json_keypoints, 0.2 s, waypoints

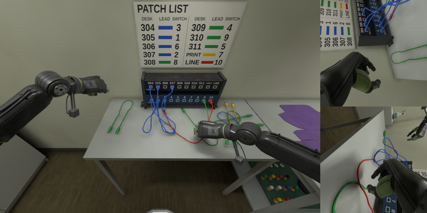R 477 -205 844, 66 1 -75, 2 100 2, 9, tips 15 30 124, 15 64 125, 6 44 74, -10 40 66, -22 39 60. L 593 298 1006, 63 32 -71, -46 89 -1, 15, tips 15 -26 124, 15 -68 125, 7 -43 74, -10 -40 66, -22 -39 59. Base. Head 0 42. Camera 106 0 1350, 75 0 -67, 0 -100 0
{"right": {"points": [398.0, -205.7, 934.8, 476.7, -219.8, 844.1, 477.3, -190.5, 844.8], "thumb": [15.3, 29.6, 124.1], "index": [15.1, 64.2, 125.5], "middle": [6.3, 43.7, 73.8], "ring": [-9.8, 40.1, 65.9], "little": [-21.6, 39.0, 59.6]}, "left": {"points": [517.6, 259.5, 1090.7, 585.3, 313.5, 1005.8, 601.5, 282.2, 1006.1], "thumb": [14.9, -25.6, 124.1], "index": [15.4, -68.2, 125.1], "middle": [6.7, -43.4, 73.8], "ring": [-9.7, -40.3, 65.7], "little": [-21.5, -38.9, 59.2]}, "base": [0.0, 0.0, 0.000], "head": [0.000, 0.726]}

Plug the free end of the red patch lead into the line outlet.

{"right": {"points": [399.7, -205.2, 934.8, 477.1, -232.8, 846.1, 482.2, -203.9, 846.4], "thumb": [15.4, 29.6, 124.6], "index": [15.0, 64.5, 125.4], "middle": [6.2, 43.7, 74.1], "ring": [-9.9, 40.1, 65.7], "little": [-21.5, 38.9, 59.8]}, "left": {"points": [517.3, 259.7, 1090.8, 585.2, 313.5, 1005.9, 601.2, 282.4, 1006.2], "thumb": [15.1, -25.5, 123.7], "index": [14.9, -67.6, 124.9], "middle": [6.6, -43.6, 73.3], "ring": [-9.7, -40.2, 65.8], "little": [-21.0, -38.8, 58.4]}}
